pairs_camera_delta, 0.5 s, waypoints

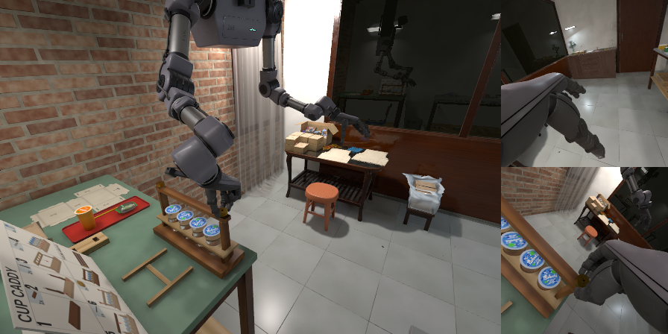R -82 121 647, 5 92 39, 41 -37 84, 25, tips 15 26 125, 22 65 125, 5 66 126, -11 41 65, -27 38 59. L 500 -141 1091, 20 98 -7, -96 21 16, 96, tips 15 12 123, 26 -105 124, 5 -106 125, -16 -106 122, -40 -102 103. Base. Camera 1380, -3 -91 -40

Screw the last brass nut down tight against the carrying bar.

R: position x=+0 y=+0 z=+0 rotation rx=+0.1 ry=+3.7 rz=+1.7 grip=-18 thumb thumb_x=+1 thumb_y=+16 thumb_z=-4 index index_x=+0 index_y=-7 index_z=-2 middle middle_x=+0 middle_y=-9 middle_z=-3 ring ring_x=+0 ring_y=+0 ring_z=-5 little little_x=+0 little_y=+0 little_z=-3 | L: position x=+0 y=+0 z=+0 | base forward=+0 left=+0 turn_left=+0.0
